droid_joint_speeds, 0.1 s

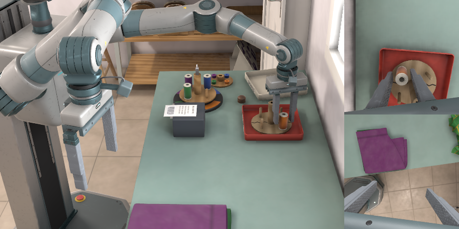R joints 131 -11 99 89 50 91 105, 515 -507 365, 0 0 -100, 0 -100 0, 128. L joints 96 25 -107 54 -77 81 -32, 787 267 51, 0 0 -100, -86 -51 0, 45. Torso joints 568. Base. Camera 1014 -1248 1031, -33 78 -53, 93 36 -5

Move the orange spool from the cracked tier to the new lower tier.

[0.00, 0.00, 0.00, 0.00, 0.00, 0.00, 0.00, 0.00, -0.01, 0.00, 0.00, 0.01, 0.00, -0.01, 0.00, 0.96, 0.000, 0.000, 0.000, 0.00]
